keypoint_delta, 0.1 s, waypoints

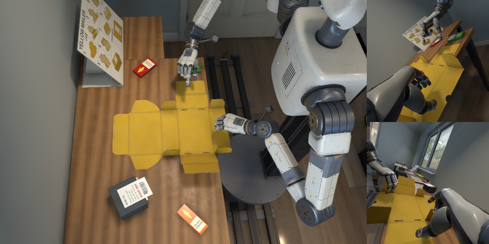R 93 1142 825, 10 79 -60, -41 -52 -75, 51, tips 15 2 126, 15 91 127, 6 44 73, -10 40 65, -21 39 59. L 239 1196 624, -24 96 13, 85 27 -45, 39, tips 15 -19 125, 21 -71 125, 4 -74 125, -12 -73 122, -27 -74 109. Camera 1256, 4 88 47, 100 -5 0

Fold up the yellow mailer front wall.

R465502503522500508504499496t500494499i500507499m500500502r500500501l500500501 L540509504448489531466469524t500497500i500502500m500504500r500503500l500501500
